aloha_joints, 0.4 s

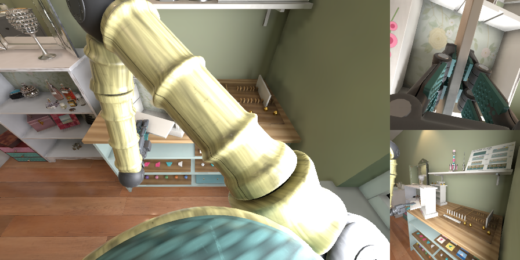R joints 125 -19 27 125 52 107 -100, 672 -30 122, 91 -39 12, -9 10 99, 9. Torso joints 515. Base. Camera 124 -34 614, 62 -29 -73, -42 -91 0
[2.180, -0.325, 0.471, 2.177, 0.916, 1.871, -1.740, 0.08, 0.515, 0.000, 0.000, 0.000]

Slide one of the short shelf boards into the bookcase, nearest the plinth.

[2.178, -0.334, 0.440, 2.164, 0.861, 1.846, -1.744, 0.00, 0.516, 0.000, 0.000, 0.000]
